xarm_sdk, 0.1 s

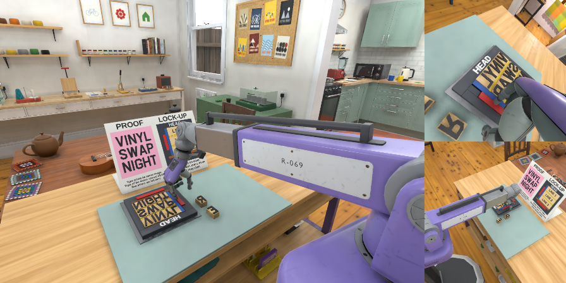R 635 189 60, 5 -33 -94, -15 93 -33, 24, tips 15 19 122, 15 79 123, 6 37 87, -8 31 78, -18 32 70. Base. Camera -33 394 550, 83 -41 -38, -43 -90 1
arm.set_servo_cartesian([635.1, 188.8, 60.0, -160.5, 0.0, -170.8])
arm.set_gripper_position(222)
arm.move_thumb(14.9, 18.9, 121.7)
arm.move_index(15.4, 79.5, 122.9)
arm.move_middle(6.1, 36.8, 87.3)
arm.move_ring(-8.4, 31.1, 78.4)
arm.move_little(-17.9, 31.9, 70.1)
base.move(0.0, 0.0, 0.0)

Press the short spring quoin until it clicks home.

arm.set_servo_cartesian([618.2, 184.2, 98.9, -160.0, -0.3, -175.7])
arm.set_gripper_position(411)
arm.move_thumb(14.9, 8.3, 121.7)
arm.move_index(15.9, 99.1, 120.1)
arm.move_middle(6.1, 36.7, 87.1)
arm.move_ring(-8.4, 31.0, 78.0)
arm.move_little(-17.8, 32.1, 70.8)
